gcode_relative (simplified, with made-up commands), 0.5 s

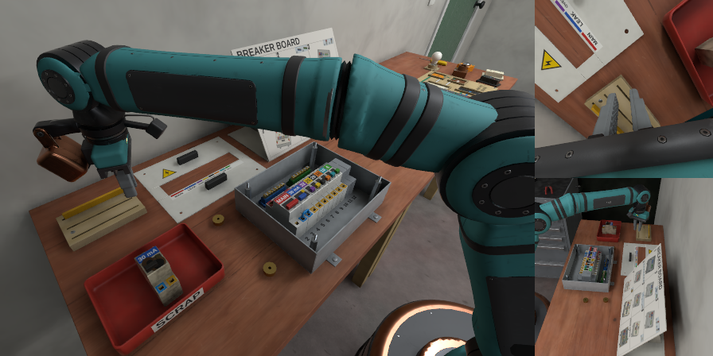R 900 130 83, 0 0 -100, -72 70 0, 18. Base. Camera 488 373 460, 31 -69 -66, -90 -43 3

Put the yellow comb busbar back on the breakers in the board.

G91 G1 X72.7 Y26.2 Z-15.7 A-0.3 B-0.1 C20.2 S18.0
